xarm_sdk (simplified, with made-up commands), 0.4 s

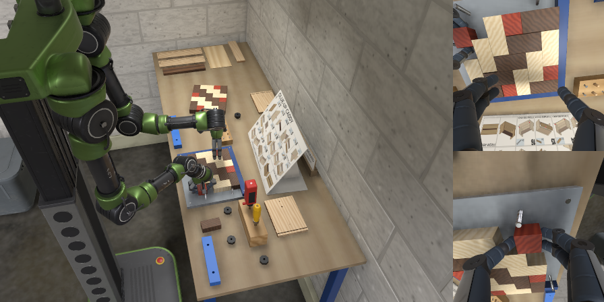R 404 61 44, -1 24 -97, -100 -1 1, 36, tips 0 -27 145, 12 26 146, -12 26 146. L 504 203 137, 1 0 -100, 21 98 0, 96, tips 0 57 145, 12 -56 147, -12 -56 147. Base. Camera 258 -1047 1345, 16 70 -69, 97 -22 0
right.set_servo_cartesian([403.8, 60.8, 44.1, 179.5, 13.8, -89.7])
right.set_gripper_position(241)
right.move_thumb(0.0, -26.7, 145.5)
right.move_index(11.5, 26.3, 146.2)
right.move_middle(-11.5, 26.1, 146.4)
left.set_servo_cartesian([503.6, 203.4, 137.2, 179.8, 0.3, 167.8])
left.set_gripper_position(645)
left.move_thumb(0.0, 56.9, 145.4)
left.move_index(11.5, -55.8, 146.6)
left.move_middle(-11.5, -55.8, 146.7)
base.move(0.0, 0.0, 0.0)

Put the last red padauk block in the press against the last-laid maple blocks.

right.set_servo_cartesian([404.9, 58.9, 54.6, 196.3, 13.2, -86.0])
right.set_gripper_position(303)
right.move_thumb(0.0, -32.1, 145.5)
right.move_index(11.5, 31.5, 146.3)
right.move_middle(-11.5, 31.3, 146.5)
left.set_gripper_position(643)
left.move_thumb(0.0, 56.7, 145.3)
left.move_index(11.5, -55.9, 146.1)
left.move_middle(-11.5, -55.7, 146.8)
base.move(0.1, 0.2, 0.0)
